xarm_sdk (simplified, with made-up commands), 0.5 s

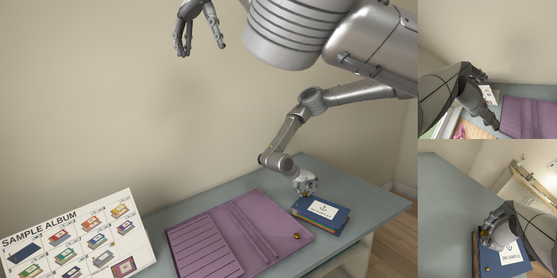R 462 -173 62, -3 -3 -100, -72 -69 4, 13, tips 16 36 134, 26 65 135, 7 65 135, -11 47 60. L 691 75 706, 0 0 -100, -100 0 0, 104, tips 9 10 133, 25 -112 135, 6 -113 135, -11 -113 131. Base. Camera 379 609 690, 51 -77 -38, -86 -48 -18
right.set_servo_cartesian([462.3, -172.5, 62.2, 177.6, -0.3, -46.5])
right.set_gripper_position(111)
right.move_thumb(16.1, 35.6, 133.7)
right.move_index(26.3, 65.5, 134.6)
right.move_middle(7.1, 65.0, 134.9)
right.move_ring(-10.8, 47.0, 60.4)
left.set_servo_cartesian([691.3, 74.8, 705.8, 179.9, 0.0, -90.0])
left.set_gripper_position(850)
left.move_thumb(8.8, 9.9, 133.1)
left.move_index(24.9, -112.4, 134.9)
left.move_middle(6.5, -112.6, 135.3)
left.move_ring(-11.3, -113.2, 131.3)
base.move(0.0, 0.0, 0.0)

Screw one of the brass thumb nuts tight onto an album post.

right.set_servo_cartesian([462.2, -175.5, 63.3, 177.8, -0.3, -97.8])
right.set_gripper_position(0)
right.move_thumb(15.1, 53.5, 127.7)
right.move_index(24.5, 56.9, 131.7)
right.move_middle(6.5, 56.2, 131.0)
right.move_ring(-10.8, 46.2, 60.7)
left.set_servo_cartesian([691.1, 74.4, 705.9, 179.9, 0.0, -90.0])
base.move(0.1, 0.0, 0.0)
